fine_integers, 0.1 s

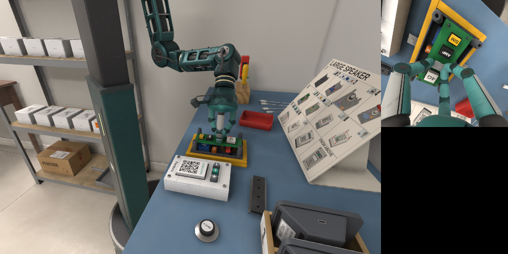R 118 -358 910, 0 0 -100, 76 65 0, 14, tips 0 -32 152, 6 3 153, -6 3 153. Base. Camera -290 -746 1239, 52 71 -48, 81 -59 0
11834,-35850,91049,-13172,-28504,-16,1369,0,-3246,15211,561,324,15330,-562,325,15326,0,0,0

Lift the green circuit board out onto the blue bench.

11833,-35860,91740,-13173,-28506,1,1670,0,-1966,14818,-1313,-761,14058,1309,-759,14055,3,0,0
